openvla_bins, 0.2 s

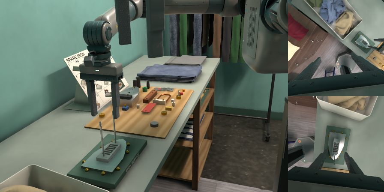R -127 56 938, 4 94 35, -93 -9 35, 70. L -10 -96 526, 4 93 36, -41 -31 86, 128. Base. Camera 565, -4 -93 -35

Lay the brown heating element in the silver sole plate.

134 115 139 128 128 128 139 128 128 128 128 128 128 255 128 128 128
